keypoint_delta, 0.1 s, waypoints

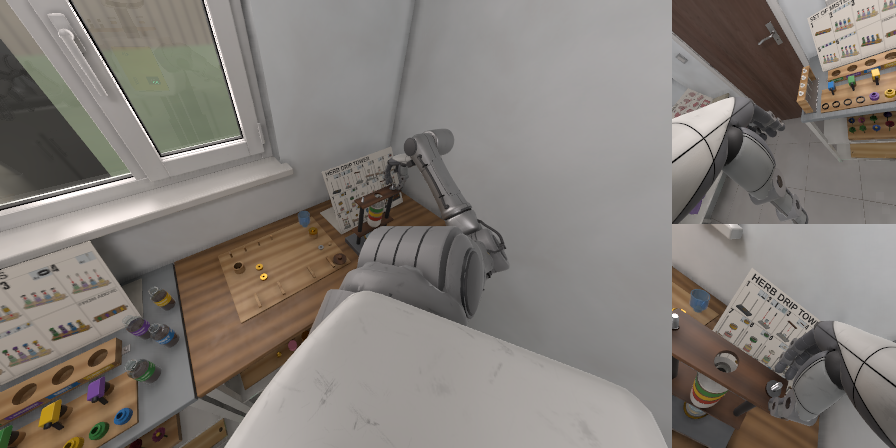R 225 493 734, -1 100 2, -55 -2 83, 33, tips 15 26 134, 26 75 136, 7 75 135, -11 43 71. L -572 402 -387, 0 100 0, 91 0 -41, 104, tips 9 10 133, 25 -112 135, 6 -113 135, -11 -113 131. Base. Head -66 44. Camera 774, 0 70 72, 100 0 0

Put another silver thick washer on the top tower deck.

R491467500499499500499499500t500500500i500500500m500500500r500500500 L499500499501501501501501501 B500501500 E503500
